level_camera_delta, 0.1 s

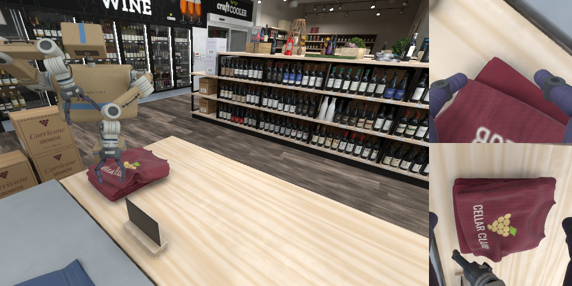R -626 327 947, 15 97 18, 60 -24 77, 126, tips 0 -74 146, 0 74 147. L -449 557 741, 2 90 -43, -100 0 -6, 70, tips 0 43 146, 0 -43 146. Base. Camera 1469, 1 44 90, 100 -3 0

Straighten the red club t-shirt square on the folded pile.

Ri500500500 L503496502500499500501t500499500i500499500 B500500500
